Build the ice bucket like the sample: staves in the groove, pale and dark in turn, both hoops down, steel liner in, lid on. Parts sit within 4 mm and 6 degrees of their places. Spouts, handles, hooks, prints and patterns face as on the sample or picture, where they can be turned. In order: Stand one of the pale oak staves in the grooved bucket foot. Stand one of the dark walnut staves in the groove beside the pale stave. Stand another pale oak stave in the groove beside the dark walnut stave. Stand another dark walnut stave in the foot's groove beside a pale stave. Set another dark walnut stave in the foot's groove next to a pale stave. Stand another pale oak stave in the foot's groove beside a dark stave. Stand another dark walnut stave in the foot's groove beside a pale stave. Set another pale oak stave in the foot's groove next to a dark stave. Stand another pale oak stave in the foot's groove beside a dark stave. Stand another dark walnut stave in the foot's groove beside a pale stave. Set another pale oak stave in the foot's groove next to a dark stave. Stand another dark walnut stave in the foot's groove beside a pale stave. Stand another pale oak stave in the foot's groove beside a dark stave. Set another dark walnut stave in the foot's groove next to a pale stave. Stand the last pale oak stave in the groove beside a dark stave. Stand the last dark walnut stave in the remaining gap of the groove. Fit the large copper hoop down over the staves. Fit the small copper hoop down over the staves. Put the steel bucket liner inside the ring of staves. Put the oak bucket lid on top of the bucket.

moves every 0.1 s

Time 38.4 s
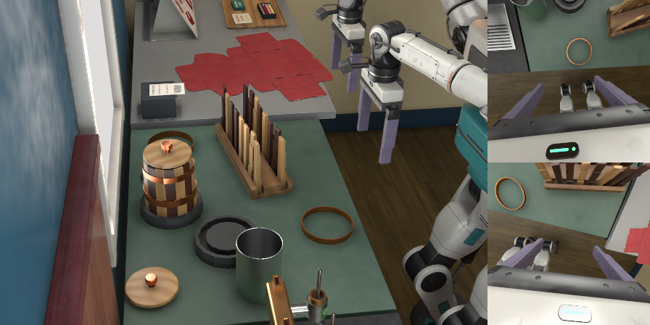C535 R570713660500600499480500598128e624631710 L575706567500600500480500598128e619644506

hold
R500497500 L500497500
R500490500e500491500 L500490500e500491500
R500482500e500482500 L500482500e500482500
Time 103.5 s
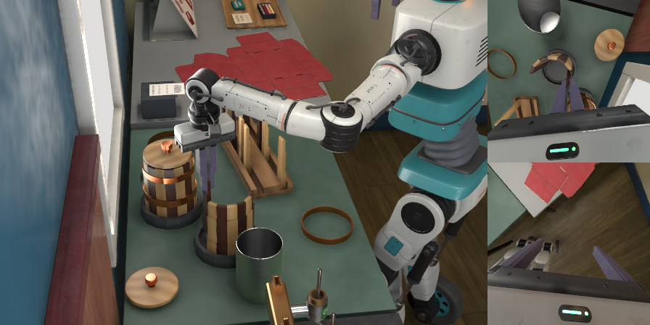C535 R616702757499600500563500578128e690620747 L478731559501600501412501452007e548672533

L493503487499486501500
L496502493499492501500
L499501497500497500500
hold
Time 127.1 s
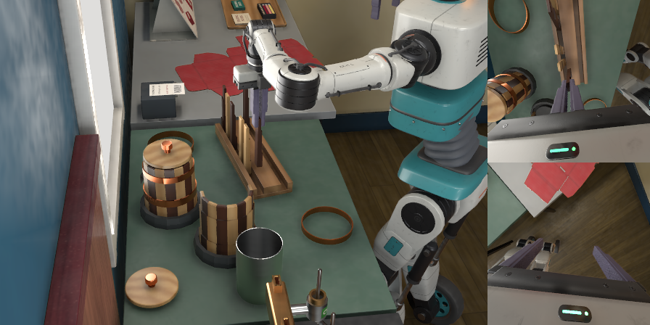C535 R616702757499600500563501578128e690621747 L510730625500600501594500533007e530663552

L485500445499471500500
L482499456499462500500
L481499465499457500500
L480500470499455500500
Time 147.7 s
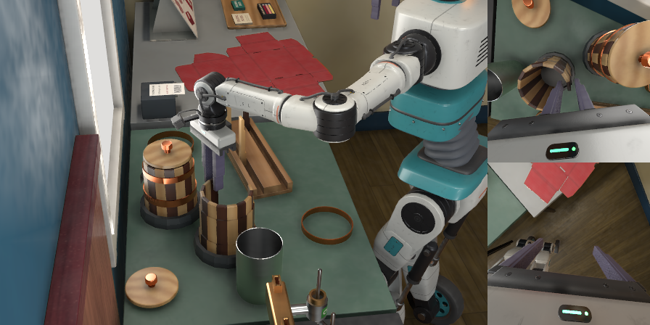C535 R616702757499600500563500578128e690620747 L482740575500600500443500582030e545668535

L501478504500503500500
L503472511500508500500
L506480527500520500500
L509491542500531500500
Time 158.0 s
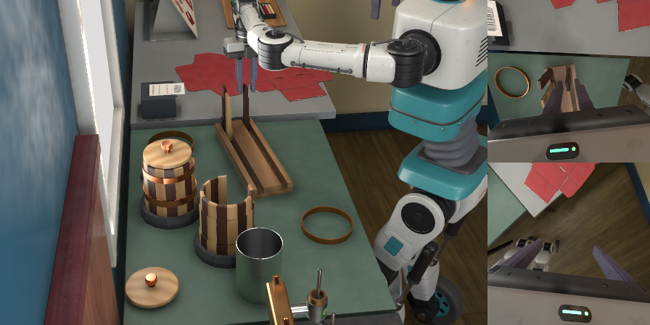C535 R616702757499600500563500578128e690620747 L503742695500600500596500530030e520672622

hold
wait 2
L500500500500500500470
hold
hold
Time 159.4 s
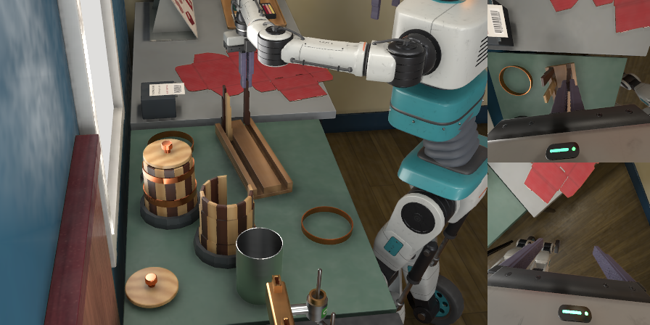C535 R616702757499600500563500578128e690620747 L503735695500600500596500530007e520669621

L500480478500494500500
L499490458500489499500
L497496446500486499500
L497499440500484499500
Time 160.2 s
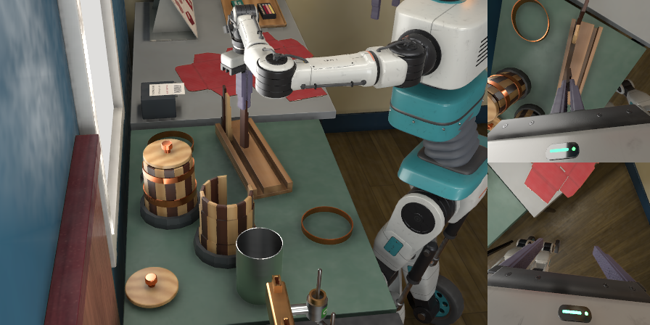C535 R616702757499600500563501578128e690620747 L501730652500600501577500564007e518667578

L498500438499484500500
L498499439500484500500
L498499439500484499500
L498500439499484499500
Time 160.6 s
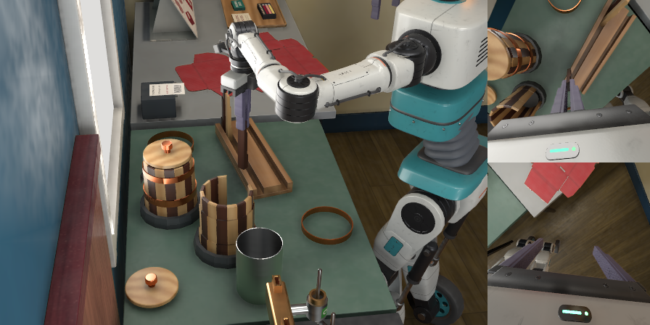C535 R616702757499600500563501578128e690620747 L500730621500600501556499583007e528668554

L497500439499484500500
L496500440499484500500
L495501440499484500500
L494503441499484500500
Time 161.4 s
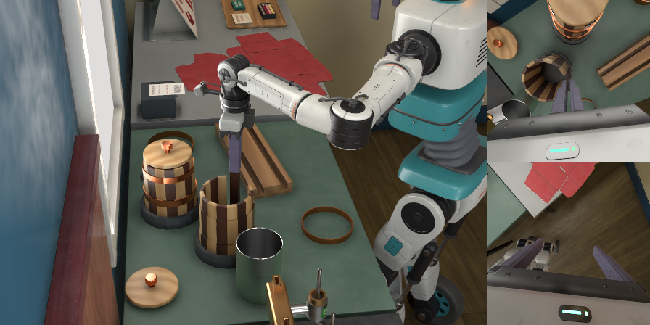C535 R616702757499600500563500578128e690620747 L495732578500600500519500598007e552669530

L499501492
hold
L500500500
hold
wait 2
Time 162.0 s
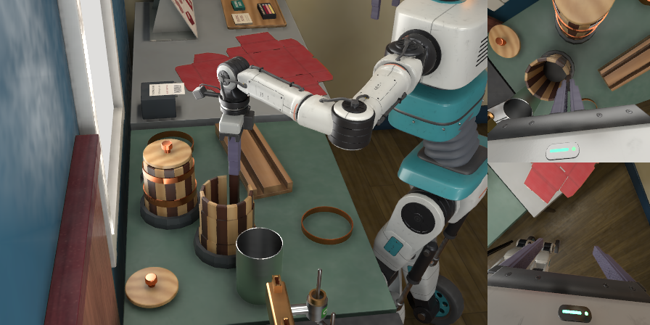C535 R616702757499600500563500578128e690620747 L495732577500600500518500598007e553669530

L497507501500499500500
L495514502
L496513502
L498510501
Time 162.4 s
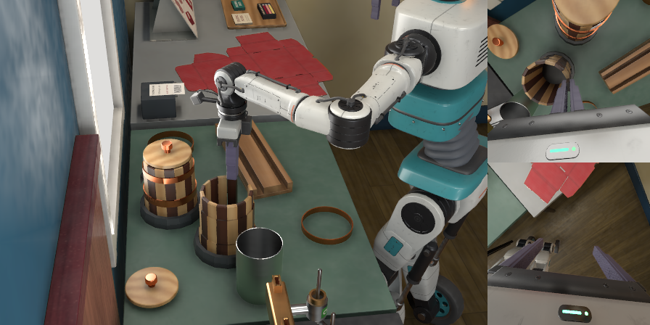C535 R616702757499600500563500578128e690620747 L493736577500600500517500599007e552668530

L500510500
L500510500
L500509500
L500507500
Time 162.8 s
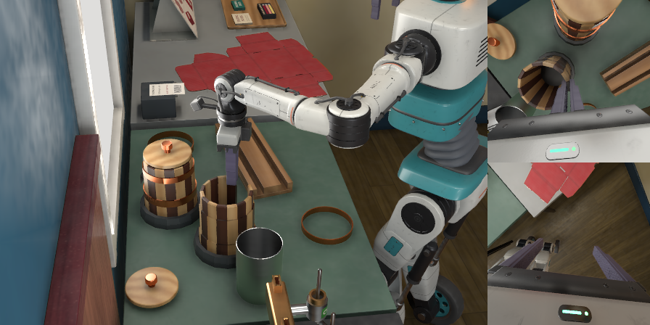C535 R616702757499600500563500578128e690620747 L493741577500600500517500599007e552668530

L500504500
hold
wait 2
L500500500500500500523
hold
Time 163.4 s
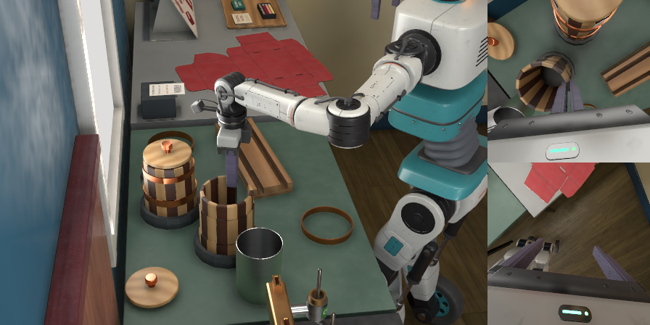C535 R616702757499600500563500578128e690620747 L493742577500600500517500599007e552668530

hold
hold
hold
hold
L500496500
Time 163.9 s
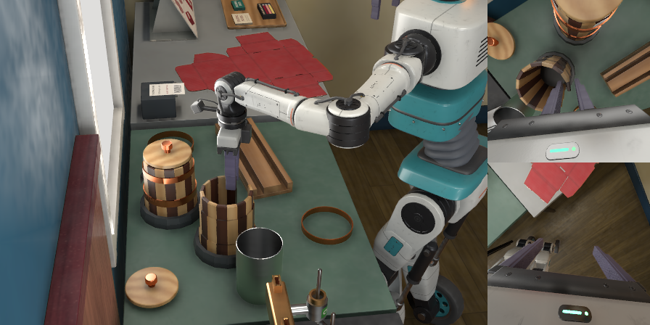C535 R616702757499600500563500578128e690620747 L493742577500600500517500599030e552668530

L500491500
L500482502
L500471506500502500500
L499474520500507500500
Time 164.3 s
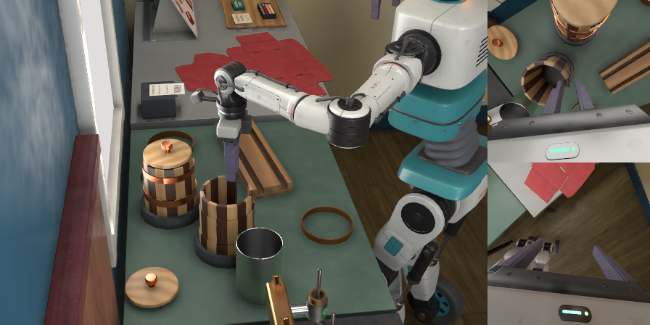C535 R616702757499600500563500578128e690620747 L493734579500600500518500598030e551668531

L498487541500513500500
L497497556500517500500
L496500561500518500500
L497501560500519500500
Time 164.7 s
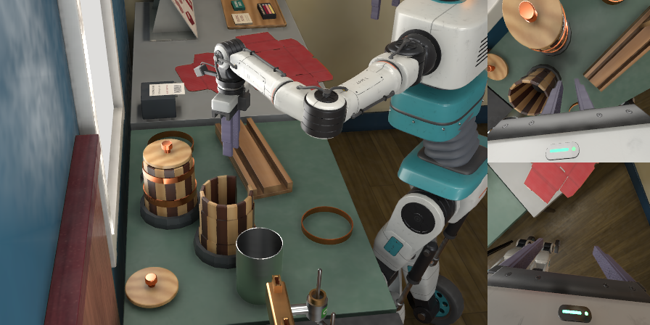C535 R616702757499600500563500578128e690620747 L492730600500600500541500591030e538668541

L497501560500519500500
Re500500500 L497500560500518500500e469496542
L497500560501518500500
L496499560501519500500
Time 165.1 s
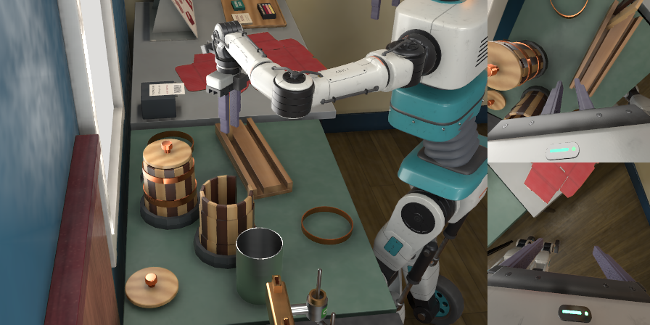C535 R616702757499600500563500578128e690620747 L491730627500600500565500576030e524667560

L497500560501519500500
L497500560501518501500
L497500560500518501500
L497499559500518500500
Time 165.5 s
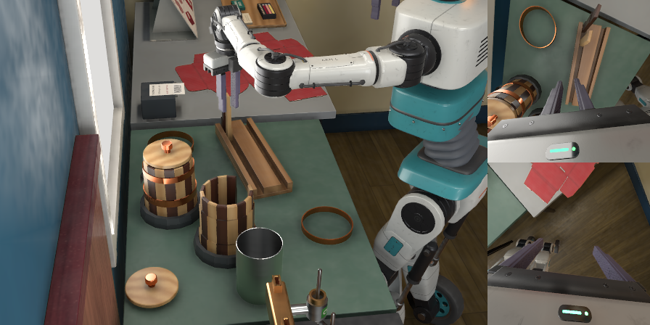C535 R616702757499600500563500578128e690620747 L490730654500600499584500555030e516667584

Re500500500 L497500559501518500500e496496556
L497503552501517501500
L497508541501513501500
L498516525501508501500
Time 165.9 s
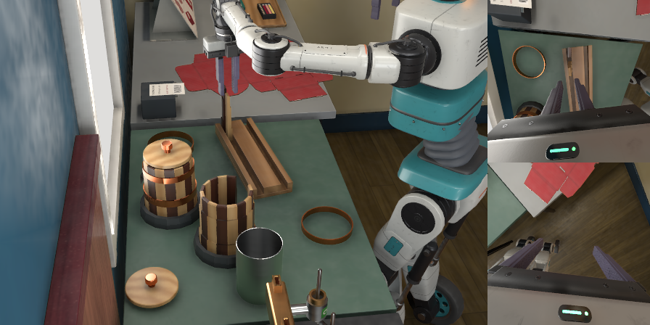C535 R616702757499600500563500578128e690620747 L490732677501600500595500532030e516667607

L499522510
L499523501
L499518499
L500511500
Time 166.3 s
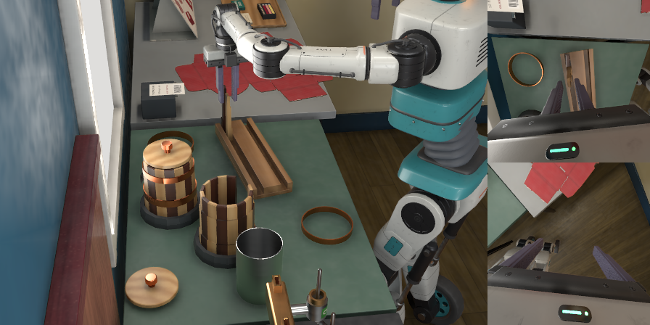C535 R616702757499600500563500578128e690620747 L489741679500600500596500530030e517671609

L500505500500500500500
L500501500
hold
hold
L500500502
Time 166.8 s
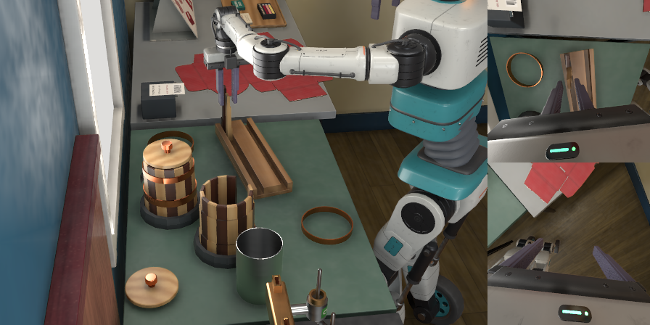C535 R616702757499600500563500578128e690620747 L489742679500600500596500530030e517672609

L500500503
L500500504
L499500504
hold
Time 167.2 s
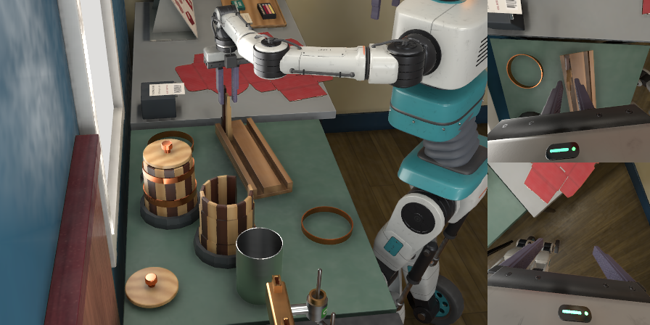C535 R616702757499600500563500578128e690620747 L489742681500600500596500530030e517672611

L500500501
hold
L500500500
L500500500500500500470
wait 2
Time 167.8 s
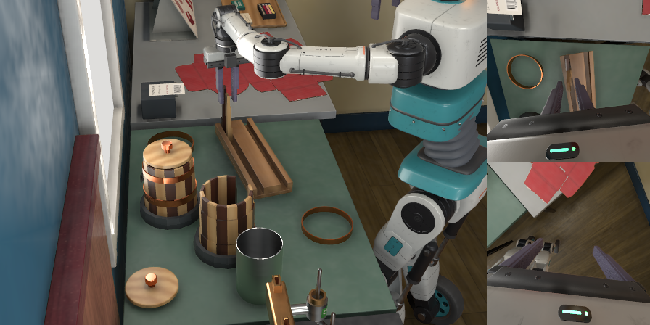C535 R616702757499600500563500578128e690620747 L489742681500600500596500530021e517672611

hold
hold
hold
L500499500
L500494500
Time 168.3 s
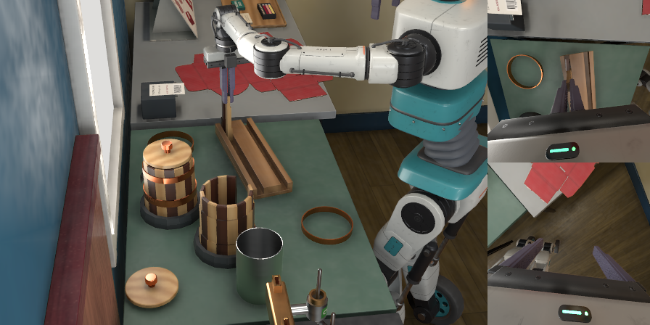C535 R616702757499600500563500578128e690620747 L489742681500600500596500530007e517672611

L500487499
L500478498
Re500500500 L501473493500498500500e499485493
L503480475500495500500
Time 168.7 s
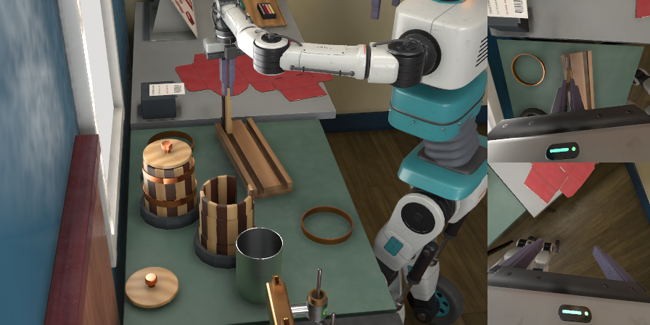C535 R616702757499600500563500578128e690620747 L489733680500600500595500531007e517668609

L504490456500492500500
L505496446500490499500
L506498442500488499500
L506499440499488499500
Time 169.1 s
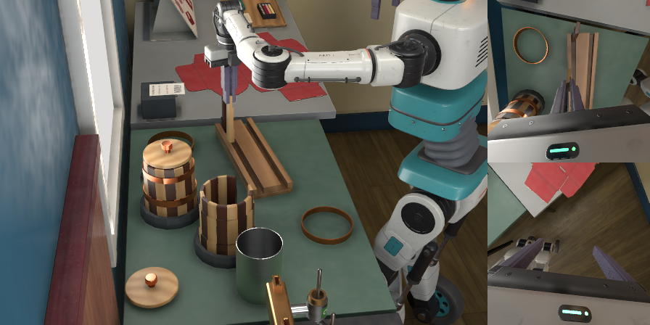C535 R616702757499600500563501578128e690620747 L491730658499600501590500544007e516667586

L506499440499488499500
L506500440499488499500e518497447
L506500440500489499500
L506499441500489499500
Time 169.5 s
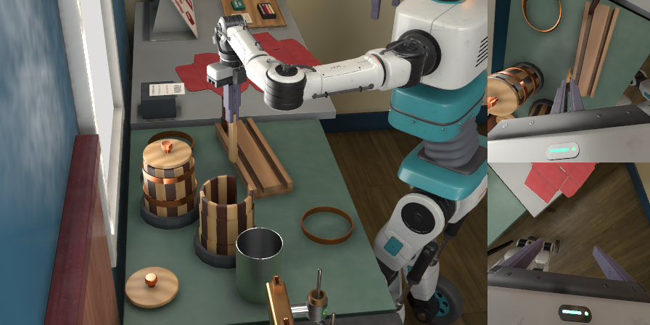C535 R616702757499600500563501578128e690620747 L493730631499600501580500560007e524667562

L507499441499488499500
L507500441499488499500
L507501441499489500500
L509501442499489500500
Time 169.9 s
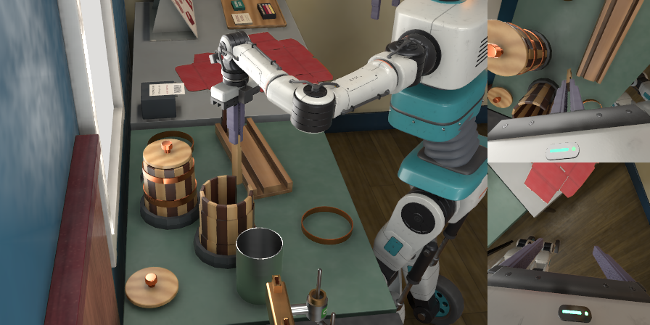C535 R616702757499600500563501578128e690620747 L496730605500600500568500573007e537668542

L510502443500489500500
L510503450500490499500
L509503459499492499500
L506503472499494500500
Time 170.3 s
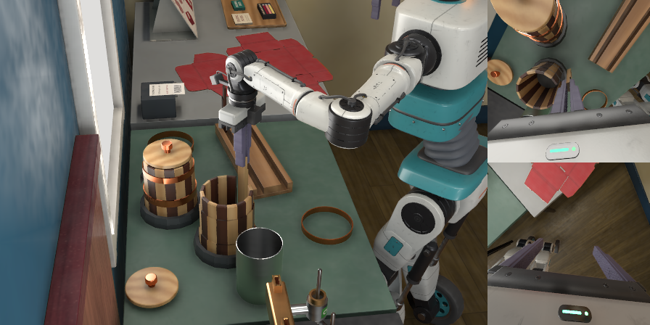C535 R616702757499600500563500578128e690620747 L500731583500600500557499582007e553668530

L504502483
L502501492499499500500
L500500498
hold
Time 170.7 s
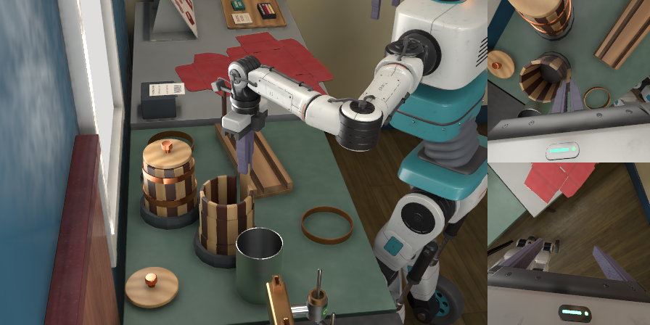C535 R616702757499600500563500578128e690620747 L501732578500600500554500584007e557668528

hold
L497503497
L494507494
L493509494
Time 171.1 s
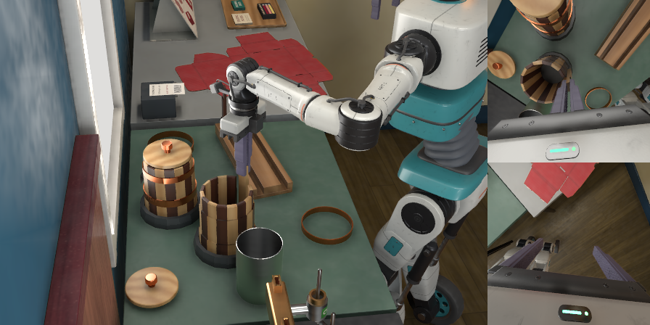C535 R616702757499600500563500578128e690620747 L500733577500600500554500584007e556668528

L494509495
L496508497
L499508499e500503499
L500510500e501503499
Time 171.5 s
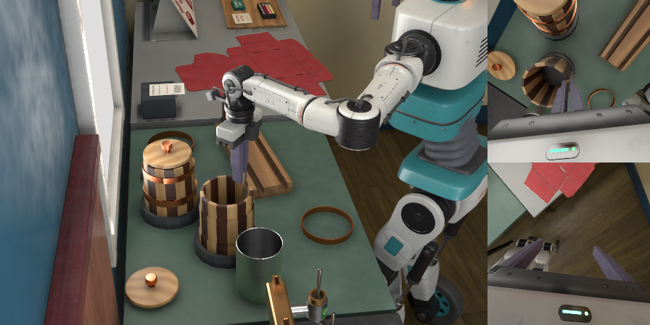C535 R616702757499600500563500578128e690620747 L498737575500600500554500584007e556668528

L500510500e500501499
L500509500500499500500
L500507500
L500504500
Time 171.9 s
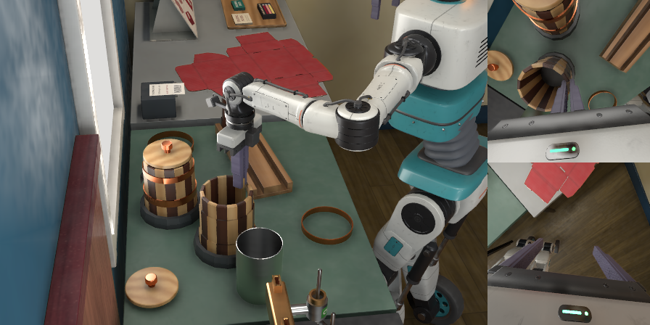C535 R616702757499600500563500578128e690620747 L498741575500600500553500585007e556668528

hold
hold
L500500500500500500523
hold
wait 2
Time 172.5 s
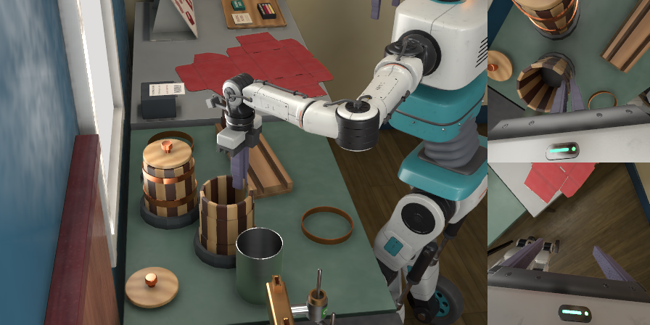C535 R616702757499600500563500578128e690620747 L498741575500600500553500585020e556668528

hold
hold
L500499500
L500494500
L500487500
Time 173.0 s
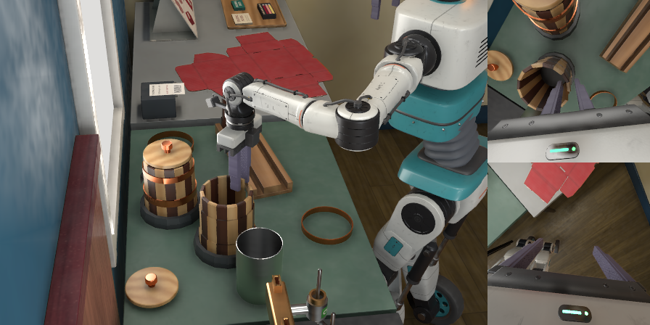C535 R616702757499600500563500578128e690620747 L498740575500600500553500585030e556668528

L500477504500498500500
L499470512500493500500
L497479531500483500500
L495493548500473500500
